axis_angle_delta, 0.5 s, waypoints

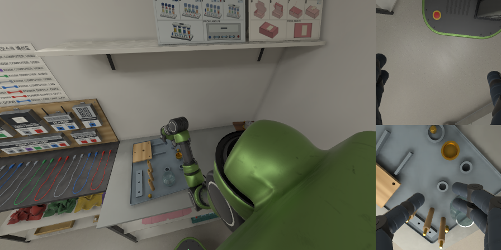R 529 -362 1006, 12 -8 -99, -95 -29 -9, 36, tips 0 -27 146, 12 26 147, -12 26 147. L 74 221 742, 12 0 -99, -99 0 -12, 126, tips 0 75 145, 12 -74 147, -12 -74 147. Base. Head -47 41. Camera 89 -62 1616, 52 -55 -65, -73 -68 0

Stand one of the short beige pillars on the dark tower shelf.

right position: 6.6 12.8 -3.2; rotation: 0.00 -0.18 0.98 8.4; gripper: 3.5; thumb: 0.0 0.0 0.0; index: 0.0 0.1 0.0; middle: 0.0 0.0 0.0
left rotation: -1.00 -0.01 -0.02 0.1
base: 0.0 0.0 0.0
